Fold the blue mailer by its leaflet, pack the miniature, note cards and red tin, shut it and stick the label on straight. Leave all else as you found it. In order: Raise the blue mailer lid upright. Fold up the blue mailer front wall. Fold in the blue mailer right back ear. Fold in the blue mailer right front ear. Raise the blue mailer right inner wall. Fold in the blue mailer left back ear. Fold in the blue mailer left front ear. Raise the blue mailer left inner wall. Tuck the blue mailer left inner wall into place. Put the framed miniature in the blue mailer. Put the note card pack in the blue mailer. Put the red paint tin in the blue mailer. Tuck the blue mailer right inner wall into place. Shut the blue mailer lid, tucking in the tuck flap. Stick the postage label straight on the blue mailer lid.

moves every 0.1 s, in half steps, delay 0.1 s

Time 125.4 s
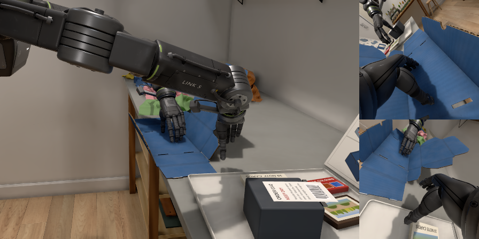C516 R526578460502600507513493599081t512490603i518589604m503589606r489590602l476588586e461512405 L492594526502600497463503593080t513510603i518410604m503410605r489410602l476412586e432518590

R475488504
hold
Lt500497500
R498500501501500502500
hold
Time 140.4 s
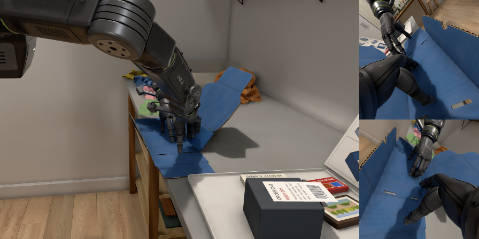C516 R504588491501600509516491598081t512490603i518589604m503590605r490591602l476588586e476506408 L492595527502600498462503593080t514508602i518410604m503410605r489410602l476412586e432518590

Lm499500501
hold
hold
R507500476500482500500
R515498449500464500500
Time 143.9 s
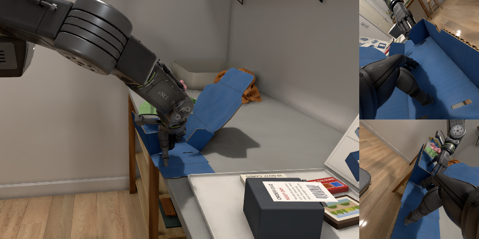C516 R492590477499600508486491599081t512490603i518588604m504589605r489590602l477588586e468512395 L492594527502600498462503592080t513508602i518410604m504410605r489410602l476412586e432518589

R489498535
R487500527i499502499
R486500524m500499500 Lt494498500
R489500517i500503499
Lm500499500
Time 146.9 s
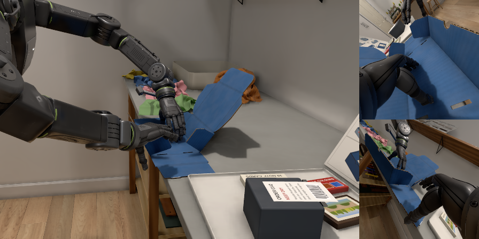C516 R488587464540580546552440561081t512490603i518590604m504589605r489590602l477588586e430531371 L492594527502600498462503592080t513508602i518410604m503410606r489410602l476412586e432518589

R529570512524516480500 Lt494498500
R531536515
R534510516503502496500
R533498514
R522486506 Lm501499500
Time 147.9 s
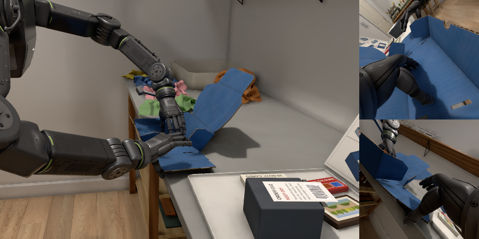C516 R497588466549571550550430551081t514488603i518590604m504589605r489590602l477588586e427542377 L492594527502600498462503592080t513508603i518410604m503410605r489410602l476412586e432518589

R504436520496500502500e521470489
R501412536496500505500e545448487 Lm501499500
R494404551494500506500t498503501e561440492
R489408565494500506500
R481422578494500506500t497504501
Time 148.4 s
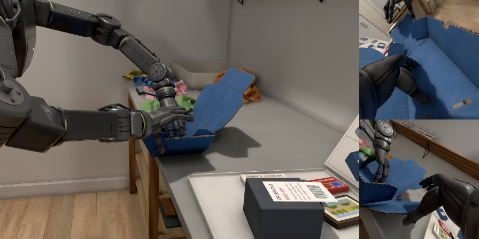C516 R497570474548574548552432552081t514487602i518590604m504589605r489590602l477588586e436533375 L492595526502600498462502592080t513508603i518410604m503409605r489410602l476412586e432518589

R477436592492498507500t497505501
R474456603492498507500
R474472603492498507500t499505501 Lt495498500m502501501
R478488585e549536565
R483498561497498504500t502503501
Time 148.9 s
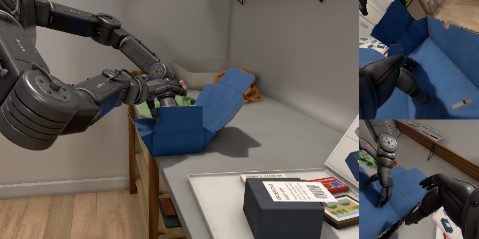C516 R492561495544578544555438556081t510491603i518590604m504589605r489590602l477588586e450539388 L492595527502600498462502592080t513508603i518410604m503409605r489410602l476412586e432518589

R487504548t503502501
R490506540499500503500
R492504527498500501500t504503501 Lm502502500
Rt505503501
Rt506504501
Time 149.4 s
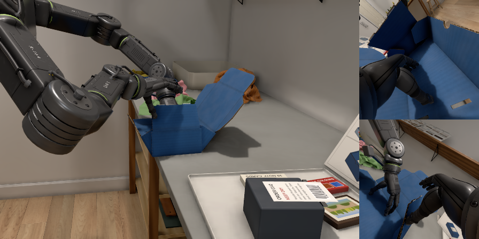C516 R490562502543579543555439557081t510491603i518590604m504589605r489590602l477588586e453543394 L492595526502600498462502592080t513508603i518410604m504409605r489410602l476412586e432518589

Rt506504501 Lm501502501
Rt506503500
R500500504t506501500
Lm501503501
R502502492t506501500
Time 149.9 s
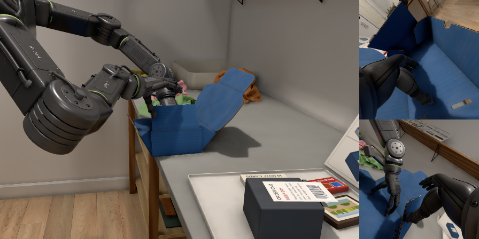C516 R490562502543579543555439557081t512492603i518590604m504589605r489590602l477588586e453543394 L492595526502600498462502593080t513508603i518410604m504410605r489410602l476412586e432518589

R512502455504500498500
R520500419504502498500t505501501
R526496393499504503500
R526490384490508510500t501500500 Lm500503501
R525480386480512522500t499500500
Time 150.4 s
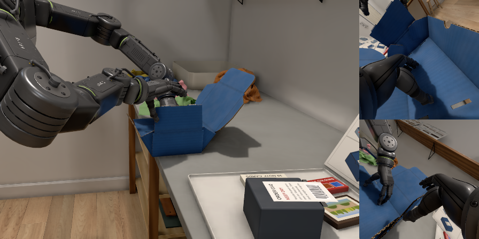C516 R494561484542580542557440556081t518494604i518590604m504589605r489590602l477588586e446532380 L492595526502600498462502593080t513508603i518410604m504410605r489410602l476412586e432518589

R520476398474514528500t497498500 Lm500504501
R512478430478510523500t496497500
R506486460485506515500t496497499 Lm501504502
R501494486
hold
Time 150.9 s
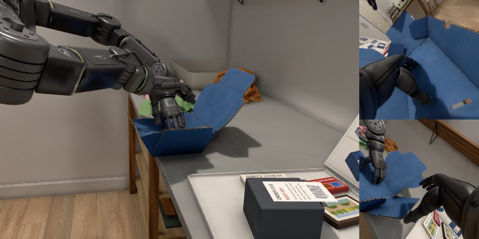C516 R496558469532590528568457559081t513491603i518590604m504589605r489590602l477588586e442517372 L492594526502600498462503593080t513508603i518410604m503410605r489410602l476412586e432518589

Rt500499500
Lt496498500
hold
hold
hold
Lm501505500
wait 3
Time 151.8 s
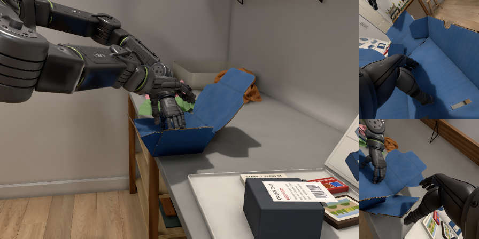C516 R496558469532590528569457559081t513489603i518590604m504589605r489590602l477588586e442517372 L492595526502600498462502593080t513508602i518410604m504410605r489410602l476412586e432518589

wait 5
Lm500505502
hold
hold
hold
hold
R506498528491510512500
R512496555483520523500e575540564 Lt497498500
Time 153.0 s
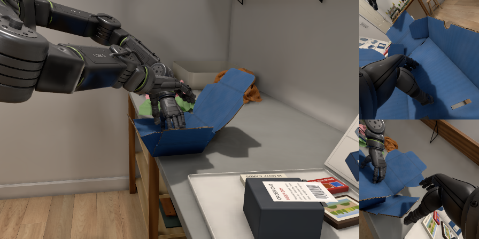C516 R496558469531591526570459558081t513489603i518590604m504589605r489590602l477588586e444518373 L492594526502600498462503593080t512508602i518410604m503410605r489410602l476412586e432518589

R513494575477524533500e601546595
R510496578475524534500e602538609 L497510504m501505501
R502508580478520528500e587538610 L496470505
R495522580485518519500e570530605 L496426505
R491532580491516514500e561512601 L493392513497498499500t500501501m500501500
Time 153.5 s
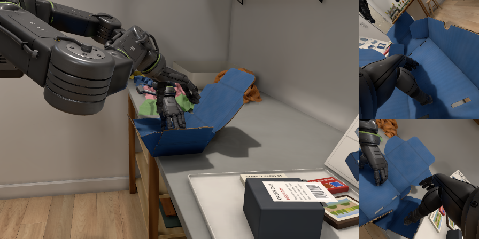C516 R498560486512599508586486549081t513489603i518590604m504589605r489590602l477588586e464527396 L492590527502600497463503593080t510507602i518410604m504414606r489410602l476412586e431515591

R487536582492516511500e559496600 L487392527497494499500t502503501m500497499
R489544593494516510500e556488613 L481428565497488499500t502503501m500496499
R490556603494516510500e553482624 L477466601497482499500t502502500
R493574592497514506500e540482612 L475494627497478499500
R492590570497510504500e529480591 L472502633496476500500
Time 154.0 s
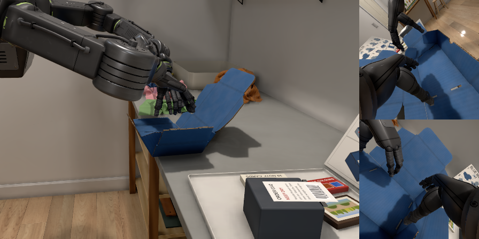C516 R496571506504600501592496538081t513489603i518590604m504589605r489590602l477588586e476525420 L489576543503600496454505588080t512510603i518410604m504411605r489410602l476412586e420507602

R495608537e512500560 L470502634497474499500
R498616513e497526536 L470502630497474499500
R497596499e489536517 L470502630497474499500
R497564495 L473502623497476499500
R498542496 L480502586
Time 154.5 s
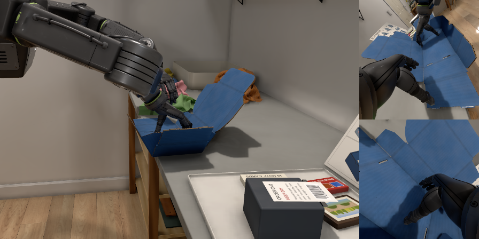C516 R496593511503600501593497536081t513489603i518590604m504589605r489590602l477588586e477528429 L483576573505600493437509577080t513510603i518410604m504411605r489410602l476412586e401508612

R498532496 L491500541500492500500
R498522496
hold
Rm500501501
hold
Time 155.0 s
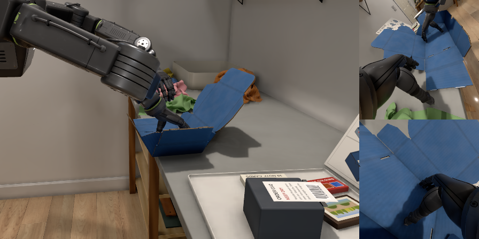C516 R496595512503600501593496536081t512488603i518590604m503589605r489590602l477588586e476529430 L482577578506600493434509575080t513510603i518410604m504411605r489410602l476412586e398508612

Rt501502501
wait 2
L503500496
L504500495
hold
Rt502502501
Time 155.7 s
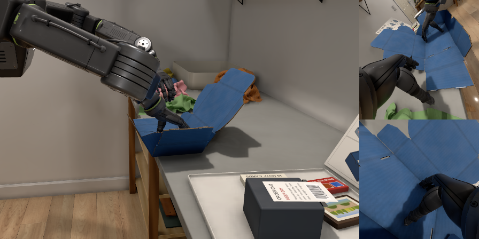C516 R496595512504600501593496536081t512489603i518590604m503589605r489590602l477588586e476530430 L482577578506600493434509575080t513510603i518410604m504411605r489410602l476412586e399509612

hold
Rm501502501
Rt503503501
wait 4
Rm500502501
hold
Rt503504501
hold
hold
R500520496
Rt503505501
L513506502500504500500
Rt503506501 L550526516500516500500
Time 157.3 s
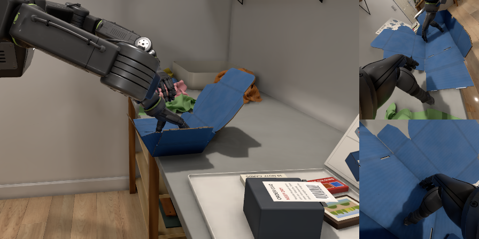C516 R495595512504600501593496537081t513489603i518590604m503590606r489590602l477588586e476530429 L482577578506600493435509575080t513510603i518410604m504411605r489410602l476412586e399509612

Rt503506501 L588548528500526500500
Rt503505501 L610562532500532500500
Rt503504500 L605560514502530499500
L576550473502520499500e600542419
Rt503503501m500501500 L540540440e550520453
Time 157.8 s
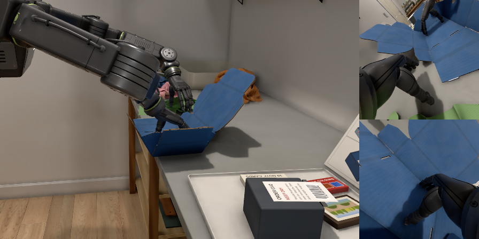C516 R495595512504600501593496537081t513489602i518590604m503590605r489590602l477588586e476530429 L502588581504600491452509587080t513510603i518410604m504411605r489410602l476412586e424521596

Rt501505502i500497501m500498500 L496534438
Rt500512503i500493502m500495500 L466528454
Rt500521504i499490503m500494501 L446512472
Ri499492502 L441496475
Rt501516504i500497501m500496501 L443482474
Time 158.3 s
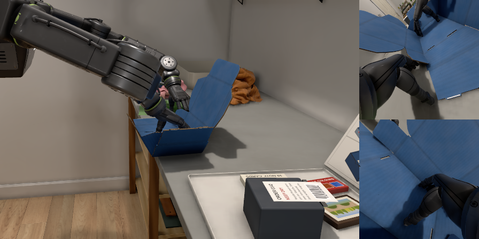C516 R496595512503600501593497536081t512489603i517583606m503590604r489590602l477588586e476530429 L496593571504600493452509587080t513510603i517410604m504411605r489410602l476412586e418521600

Rt501512503i500501500m500497501 L448474467i501501500e459470533
Rt501508502i500502499m500498501 L456474456e470470525
Rt501506502i500503499 L464476447498500501500i501500500e482472517
Rt501505502m500499501 L478482437498496501500
Rt501504502i500504499 L489486433498486501500
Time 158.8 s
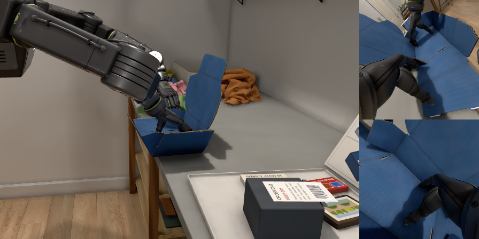C516 R496595512503600501593496536081t512489603i517583606m503590604r489590602l477588586e476530429 L487588562505600493451509587080t513510603i518412604m504411605r489410602l476412586e412515606

Rt501503501i500504499 L497492431501468502500
Ri500504499 L502494433500460500500i500499500
Rt501502501 L508498448497470499500m500498500
L514500463497486499500e533480482
Ri500501500m500500501 L518504474
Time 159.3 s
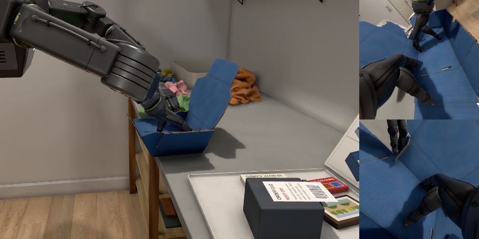C516 R496595512504600501593496536081t512488603i517588605m503589604r489590602l477588586e476530430 L487587549506600493434509575080t513510603i518410604m503411606r489410602l476412586e417507604

L518504479
hold
L505502493
Lr501498500
hold
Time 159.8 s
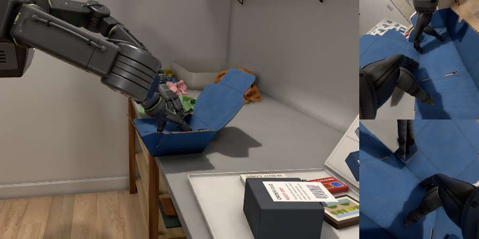C516 R496595512504600501593496536081t512488603i517588605m503589604r489590602l477588586e476530430 L490587547506600493434509574080t513510603i518411604m503410606r489411602l476412586e420507602

hold
hold
hold
Ri500501500 Lr500498499
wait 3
L493498524501518502500
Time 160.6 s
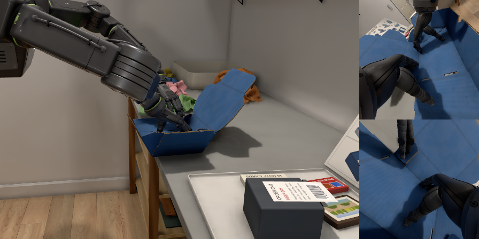C516 R496595512504600501593496536081t512488603i517588605m503589604r489590602l477588586e476530430 L490587547506600493434509575080t513510603i518411604m503410606r490410602l476412586e420507602

L485496551501536502500
L479500579500538500500r499499500
L479498588499526498500m500501500
L473476580500494500500r500501500e444488530
L460450560500466500500e428454539
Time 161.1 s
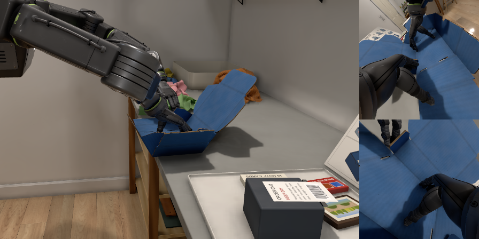C516 R496595512504600501593496536081t512488603i517588605m503589604r489590602l477588586e476530429 L486587561505600493450509586080t513510603i518411604m503410606r489408602l476412586e410514607

L441438534500452500500e415436541
L423446512500454500500
L400466488498468501500
L381482469498482501500
L370494457499490503500
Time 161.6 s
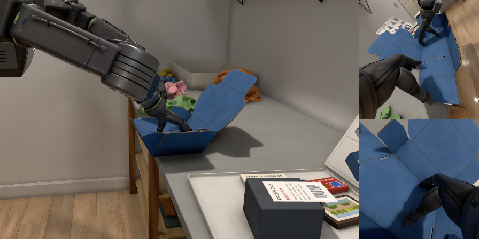C516 R496595512504600501593496536081t512488603i517588605m503589604r489590602l477588586e476530430 L470576566507600495427509567080t513510603i518411604m503411605r490410602l476412586e388503615

L365500452499492503500
L370506452499492503500
L380518454499494503500
L411558462501496502500
L446592468
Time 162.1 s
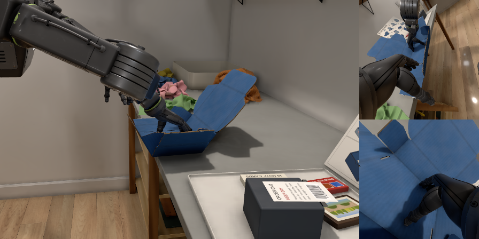C516 R496595512504600501593496536081t512488603i517588605m503589605r489590602l477588586e476530430 L441577557508600495422509562080t513510603i518411604m503411605r490410602l476412586e367506615

L497588477
L538558486498502501500
L564530497
L572514502
L573506509
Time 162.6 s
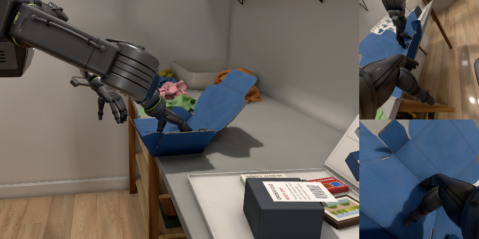C516 R496595512504600501593496536081t510489603i517588605m502590605r489590602l477588586e476530430 L444591554508599494422510562080t513510603i518411604m503411606r490410602l478413586e379510615

L577504508l498500500
L578502501502510508500l499503502
L573498492502518508500e591472487
L560496488503530505500l502504502e594464481
L548494492504536503500e578466481
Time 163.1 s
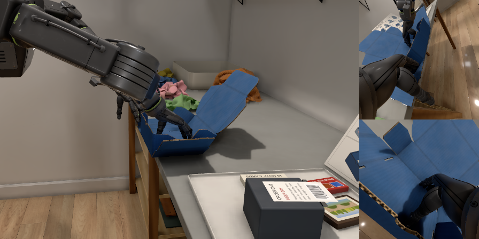C516 R496595511504600501593496536081t509488602i517588605m503590604r489590602l477588586e476530429 L460590555507600493426510566080t513511603i518411604m503411606r490410602l475413586e396506613

Rt504504502i501500500 L542494498503540501500l501499499
L541494496502548499500m500498499l500497498
L539494488500554500500
Rt503503501i500501500 L536492474497546499500m499497499
L528492464497532499500
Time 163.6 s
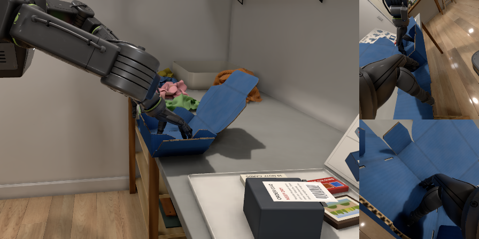C516 R496595511504600501593496536081t509488602i518587605m503590604r489590602l477588586e476530429 L469589553504600493454508588080t513510603i518411604m504412605r490410602l477415587e406510610

Rt504502501 L516496462499518498500m499497499
L507498467m500499500
Ri500501500 L501502468m500501500e522492490
L499502473i500497499
hold
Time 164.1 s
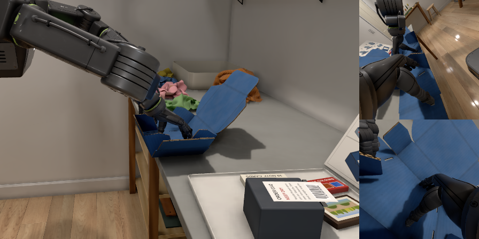C516 R496595512504600501593496536081t509488602i518589604m503590604r489590602l477588586e476530429 L472589546504600492464509593080t513510603i518413605m503410605r490410602l477415587e411510607

Li500497499
Li500497499
hold
hold
L500500525
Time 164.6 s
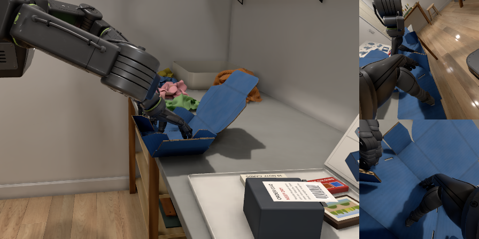C516 R496595511504600501593496536081t509488602i518588605m503590604r489590602l477588586e476530429 L472589545504600492464509593080t513510603i517410604m503410605r490410602l477415587e412510607

L496500548500496500500
L486498553499480498500i501500500
L474496541496460497500
L466492530496446497500i501501500
L464490522495442496500e450460520
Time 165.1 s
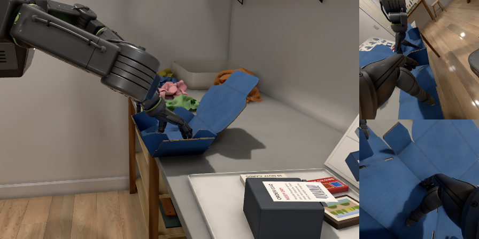C516 R496595512504600501593496536081t509488602i518588605m503590604r489590602l477588586e476530429 L469588553506599491450511586080t513510603i518410604m503410605r490410602l477414587e402508611

L465490515494448497500i500501500e450472518
L467490506491454496500e433512515
L472492506494458497500
L474492512493456490500
L475492518491454482500
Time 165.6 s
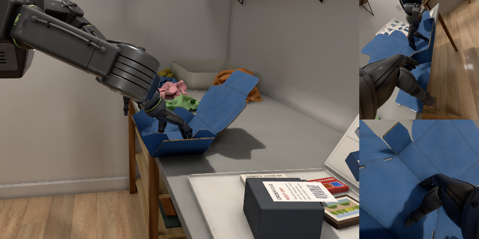C516 R496595511504600501593496536081t509488602i518588605m503590604r489590602l477588586e476530429 L462586556512599490422516560080t513510603i518411604m503410605r490410602l477414587e386511615

L484492517486460474500
L491492514483470464500
Rt504505502i500499500m501498501 L497496511483478459500
Rt504506502 L496498509482482458500
L498502508482482458500e442556477
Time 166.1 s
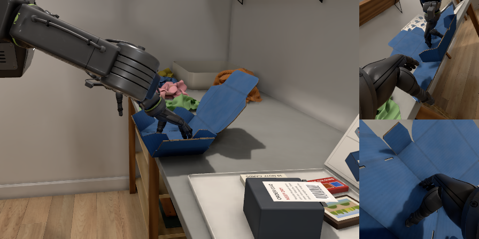C516 R496595512504600501593496536081t509488602i518586605m503590604r489590602l477588586e476530429 L460584560538591485416541535080t513510603i518411604m503410605r490410602l477414587e369521613

L509534509483480455500
L524576510485476451500e473626442
L531582506488480461500e494620442
L535552502492490477500
Rt504505502i500503499 L539520504
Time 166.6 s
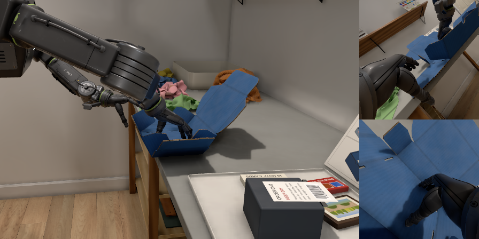C516 R496595511504600501593496536081t509488602i518585606m503590604r489590602l477588586e476530429 L464594562567572483430569517080t513510603i518411604m503410605r490410602l477414587e364541604

Rt504504502m501499501 L542504507
L534492509
L520478507
L507470508
L501466506
